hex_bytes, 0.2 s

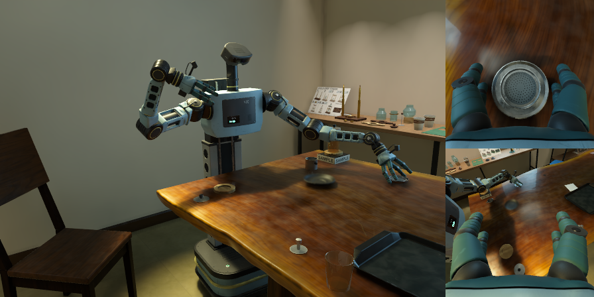R -52 140 1413, 86 48 16, 13 9 -99, 112, tips 19 -66 131, 19 66 131, -19 66 131, -19 -66 131. L 813 580 1577, 41 71 -57, -81 0 -59, 112, tips 19 66 131, 19 -66 131, -19 -66 131, -19 66 131. Base. Camera 609, -1 25 97, 100 5 0

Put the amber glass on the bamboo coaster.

8008008008008008000008008008008008008008008008008008008008008008008008008000008007D98008008278008008278008007D9800800800800
